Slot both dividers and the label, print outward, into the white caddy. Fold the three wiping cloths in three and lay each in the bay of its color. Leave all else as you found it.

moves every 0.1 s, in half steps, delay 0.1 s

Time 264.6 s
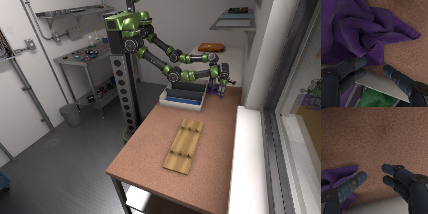C535 R609673530501600500445501416026t500478645i512521646m488521647e518631544 L600675567500600499498499400028t500523645i512478646m488478647e528625633

R472498440 L492532470474500500500
R477498449 L494540474476500500500
R484498469 L495546484
L496550494
L496540500
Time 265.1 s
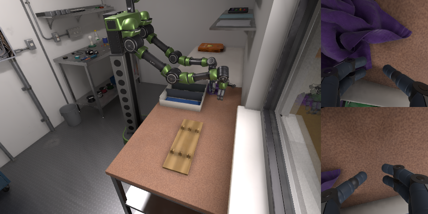C535 R604673519500600500445500416026t500478645i512521646m488521647e516631538 L599683561500599483499483401028t500523645i512478646m488478647e526628635

L496526500
L494512492
L489504483
L482502467
L477500455
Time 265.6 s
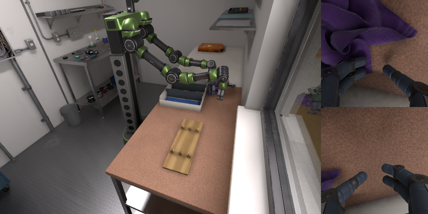C535 R604673519500600500445500416026t500478645i512521646m488521647e516631538 L599688559500598483498483402028t500523645i512478646m488478646e527627634

L479492457
L482480469502500500500
L492462499512500499500
L497448522524500498500
L502448538530500500500
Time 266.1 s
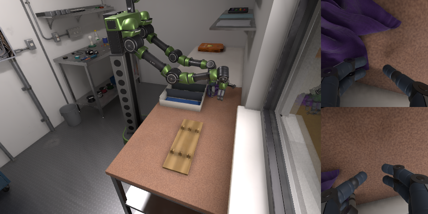C535 R604673519500600500445500416026t500478645i512521646m488521647e516631538 L596684552500599487498487401028t500523645i512478646m488478647e526624629

L502458538528500500500
L502474528520500501500
L499488514510500499500
L496496506
hold
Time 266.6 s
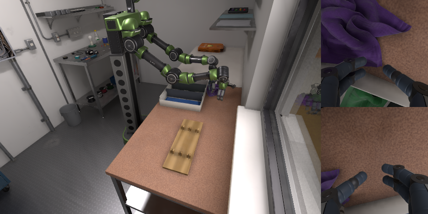C535 R604673519500600500445500416026t500478645i512521646m488521647e516631538 L597678558500600502498502400028t500523645i512478646m488478647e527620627

hold
L499514514
L499530522500498500500
L500550524
L499554516
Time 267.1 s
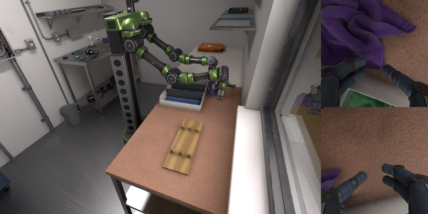C535 R604673519500600500445500416026t500478645i512521646m488521647e516631538 L597681560500600502499502400028t500523645i512478646m488478647e527621628

L499544508
L498528504
L496512502
L496504504
Lt500501501
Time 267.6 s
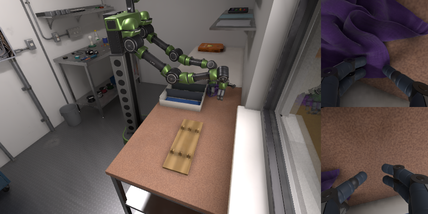C535 R604673519500600500445500416026t500478645i512521646m488521647e516631538 L597689561500600502499502400027t500522645i512478646m488478647e527621628

Lt500498501i500504500m500504500
Lt500497501m500505500
Lt500496500i500504500m500505500
Lt500495500i500505500m500505500
Lt500495500m500505500
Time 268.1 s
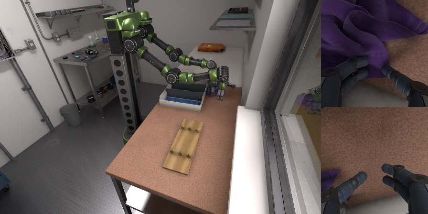C535 R604673519500600500445500416026t500478645i512521646m488521647e516631538 L597689561500600502499502400021t500521646i512482646m488482647e527621628

Lt500499500i500505500m500505500
Lt500501500i500505500m500505500
Li500505500m500505500
Li500505500m500505500
Li500505500m500506500
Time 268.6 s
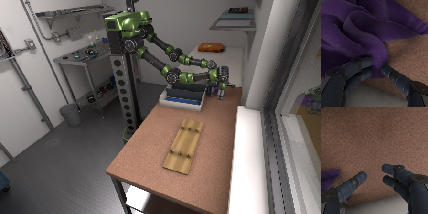C535 R604673519500600500445500416026t500478645i512521646m488521647e516631538 L597689561500600502499502400014t500520645i512489647m488489647e527621628

Li500505500m500506500
Li500505500m500506500
Li500505500m500506499
Li500505500m500506499
Lt500494498i500504498m500505497
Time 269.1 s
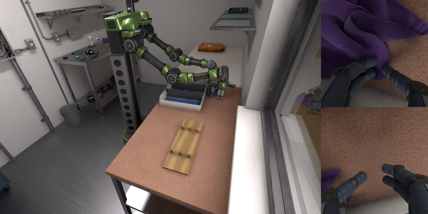C535 R604673519500600500445500416026t500478645i512521646m488521647e516631538 L597689561500600502499502400007t500520646i512496647m488496647e527621628

Lt500481492i500512493m500513493
Lt500471486i500520488m500520488
Lt500474485i500519488m500520488
Li500517490
Lt500480488
hold
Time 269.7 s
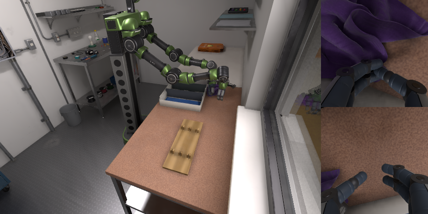C535 R604673519500600500445500416026t500478645i512521646m488521647e516631538 L597689561500600502499502400000t500507640i512505642m488505643e527621628

hold
Li500516490
hold
L494496504
hold
L494496504
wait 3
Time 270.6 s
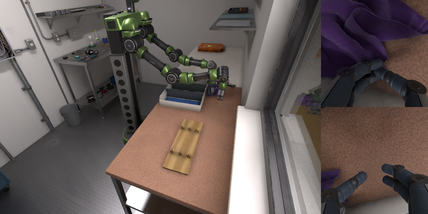C535 R604673519500600500445500416026t500478645i512521646m488521647e516631538 L597689562500600502499502400000t500507640i512505642m488505643e527622629

L496492502
L496484502m500517490
L496470502
L496456504498502500500
L494438504498506500500m500517489
L492424505498510500500t500480489
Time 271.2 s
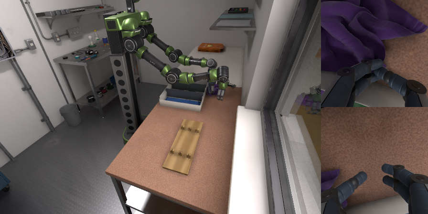C535 R604673519500600500445500416026t500478645i512521646m488521647e516631538 L597684561500600502499502400000t500507640i512505642m488506643e526623629

L482418505498514500500
Rt500499500i500501500m500501500 L473420510496518500500i500516490
R501498510 L455436517498522500500
R503498522 L441450524498524500500
R509500542 L426470527500526502500i500514490m500514489
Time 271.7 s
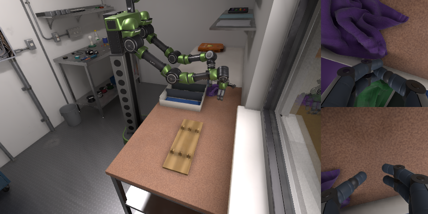C535 R604673519500600500445500416027t500477645i512522646m488522647e516631538 L592668563501600500486500401000t500507640i512505643m488506643e525627631

R514500559 L420484531500528502500m500513490
R519502577 L420498531500526502500
R522502589 L428504529500524500500
R522502589 L445506522500518500500t500486492i500510493m500510493
R519502579498500498500 L463502514500512502500t500492495i500506496m500505496
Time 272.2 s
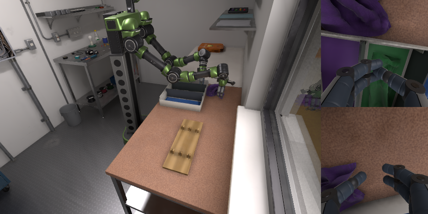C535 R608674534500600500445500416027t500477645i512522646m488522647e517632544 L576666569501600499468499405000t500506640i512505642m488505642e516639635

R514500559 L479500509500506502500t500498499i500501499m500501499
R509500540 Lt500508505i500490505m500490505
R503498522 Li500491504m500490504
hold
R498498504 Lt500501501m500496501
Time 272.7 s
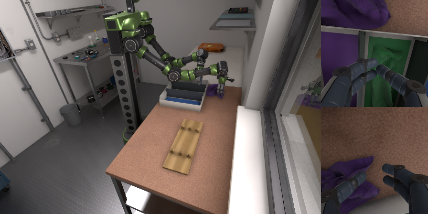C535 R611674544500600499445500416027t500477645i512522646m488522647e518633550 L572666570500600499464499407000t500513644i512496646m488496646e514642636

Lt500498500i500499500m500499500
Lm500501500
R498498502 Lt500497500i500501500
hold
L500500502t500497501
Lt500496501i500501500m500501500
hold
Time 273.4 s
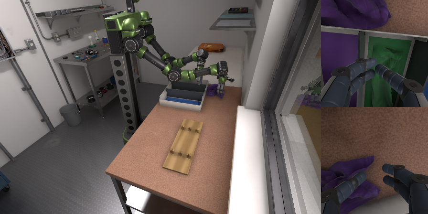C535 R611674544500600499445500416027t500477645i512522646m488522647e518633550 L572667570500600499464499407000t500509645i512495647m488495647e514642636

Lt500494497i500505498m500506498
Lt500485492i500513494m500513494
Lt500478486i500519490m500518490
Lt500478486i500518490m500518490
Lt500485491i500513493m500513493
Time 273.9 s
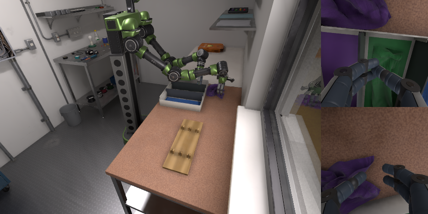C535 R611674544500600499445500416027t500477645i512522646m488522647e518633550 L572667570500600499464499407000t500503643i512499646m488499645e514642636

R496498498 L504498500500498500500t500489494i500509495m500509495
R493496488 L514498495500496500500t500501498i500497498m500497498
R490496473 L531496488500490500500t500516501i500483501m500483501
R487494455 L551496481500484500500t500521503i500479502m500479502
R484494441 L565494476500480500500t500518503
R482494435 L572494471500478500500
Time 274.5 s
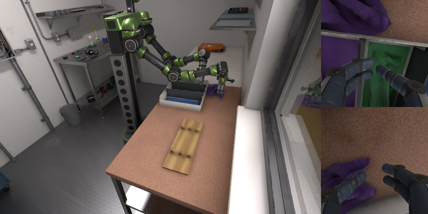C535 R610674540500600499445500416027t500477645i512522646m488522647e518633548 L577666568500600500469499405011t500515644i512487646m488487646e517638634

R482494437 L570496471500476498500
R482494443 L566504474500476498500
R485494457 L553520481500478498500
R490494475500500500500 L537540488500482498500t500499501i500501500m500501500
L522552495500484498500
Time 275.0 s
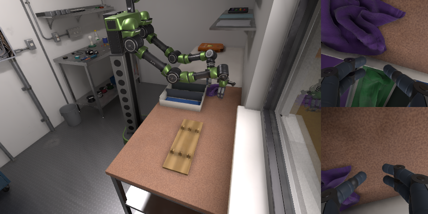C535 R607673526500600500445500416027t500477645i512522646m488522647e517632542 L592667562499600500485500401030t500524645i512477647m488477647e526625630

L510548499498488498500t500499500
L504536502498490498500
hold
hold
hold
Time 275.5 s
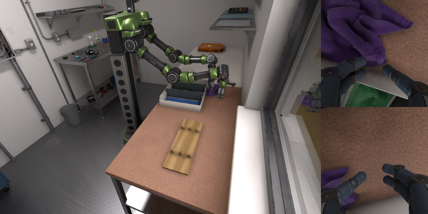C535 R607673525500600500445500416027t500477645i512522646m488522647e516632541 L596677561500600500495500400027t500523645i512478647m488478647e526624630

hold
hold
L500510502502500500500
L502524504504502500500
L502542504506502500500
L502552504506500500500
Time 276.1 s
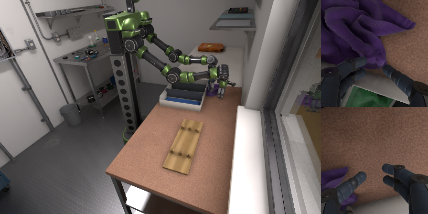C535 R607673525500600500445500416027t500477645i512522646m488522647e517632541 L596679561500600501494501400027t500523645i512478647m488478647e526623629

L500552504504500500500
L498540504
L496528504
L496516504
hold
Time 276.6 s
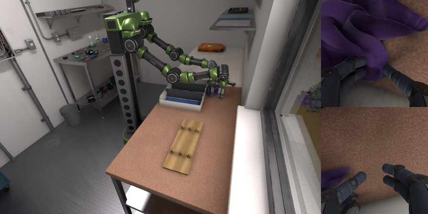C535 R607673525500600500445500416027t500477645i512522646m488522647e517632541 L597689561500600503494503400027t500522645i512478647m488478647e528619627

hold
hold
L496502504t500502501
L496496506t500505501i500497499m500497499
L499492508i500496499
L499488510t500506501i500497500m500497500
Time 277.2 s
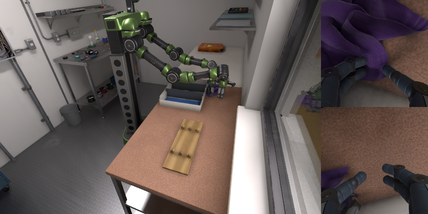C535 R606673525500600500445500416027t500477645i512522646m488522647e517632541 L597689561500600503494503400027t500522645i512478647m488478647e528619627

L501492512
L499500512t500501500
L499506510t500499500
L498506506t500498500
L498504506
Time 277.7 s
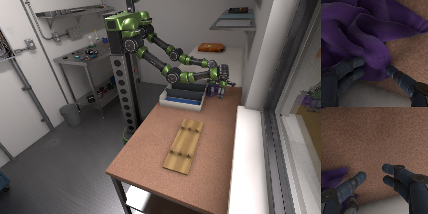C535 R607673525500600500445500416027t500477645i512522646m488522647e517632541 L597688562500600503494503400035t500528646i512475647m488475647e528620628

L496504506t500498500
hold
Lt500495500i500504500m500504500
Lt500488500i500511500m500511500
Lt500487496i500510497m500509497
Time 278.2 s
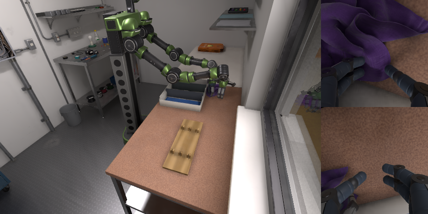C535 R606673525500600500445500416027t500477645i512522646m488522647e517632541 L597688562500600503494503400033t500526646i512476647m488476647e528620628

Lt500475489i500519493m500519493
Lt500469482i500525488m500525488
Lt500477487i500520492m500520492
Lt500485493m500514495
L496496502t500488495i500512496m500511496
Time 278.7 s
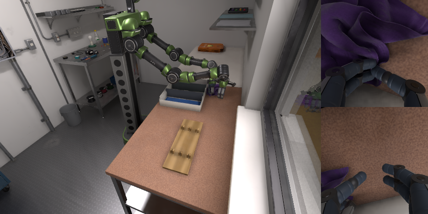C535 R607673525500600500445500416027t500477645i512522646m488522647e517632541 L597689563500600503494503400000t500504638i512494642m488494642e528620629

Lt500489496i500510497m500510497
Lt500492497i500508497m500508497
Lt500497500i500504499m500504499
L496494504t500501502i500501501m500501501
L496492504t500503502i500499501m500499501
L496492504t500504503m500499501
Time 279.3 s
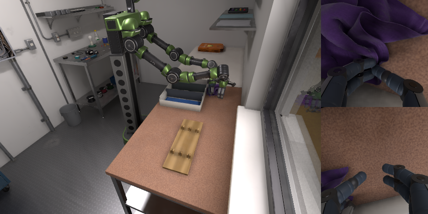C535 R607673525500600500445500416027t500477645i512522646m488522647e517632541 L597689563500600504494504400000t500505641i512493645m488493644e528620628

L496492504i500499501
Lt500505502i500497501m500497501
Lt500508502i500493502m500492502
Lt500510502i500490501m500490502
Lt500508501m500492501
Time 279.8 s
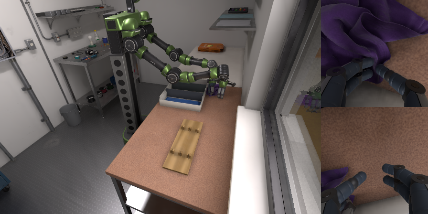C535 R607673525500600500445500416027t500477645i512522646m488522647e517632541 L597688563500600504494504400003t500511644i512490646m488490646e528621629

hold
hold
Lt500501500
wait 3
L496496502
L494496504
hold
hold
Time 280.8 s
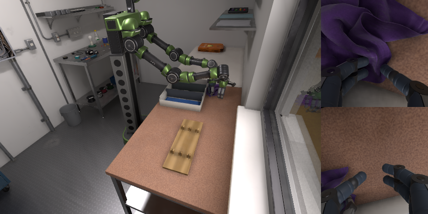C535 R607673525500600500445500416027t500477645i512522646m488522647e517632541 L597688563500600504494504400020t500519645i512482646m488482647e528621629

hold
hold
L498498502
L498498500
L498500500
hold
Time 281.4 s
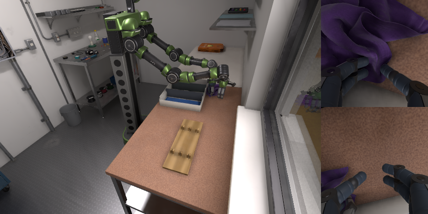C535 R607673525500600500445500416027t500477645i512522646m488522647e517632541 L597688563500600504494504400020t500519645i512482646m488482647e528621629

L496500502
hold
Lt500496500i500504500m500504500
Lt500495500i500505500m500505500
Lm500505500
Lt500495500i500505500m500505500
